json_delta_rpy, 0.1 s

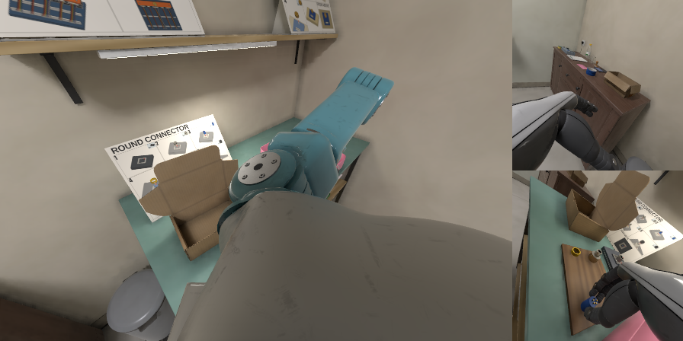R -48 -635 40, 0 0 -100, 100 -4 0, 18, tips 15 30 124, 24 63 126, 6 63 126. L 415 194 145, 37 -77 -52, -86 -50 11, 96, tips 15 12 123, 21 -106 124, 4 -106 125. Base. Head -86 39. Camera 86 -85 564, 6 -77 -63, -100 -8 0

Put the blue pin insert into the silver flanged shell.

{"right": {"grip": 0.00, "thumb": {"thumb_x": 0.0, "thumb_y": -3.1, "thumb_z": -0.9}, "index": {"index_x": 0.1, "index_y": -3.4, "index_z": -0.9}, "middle": {"middle_x": 0.0, "middle_y": -3.4, "middle_z": -0.9}}}
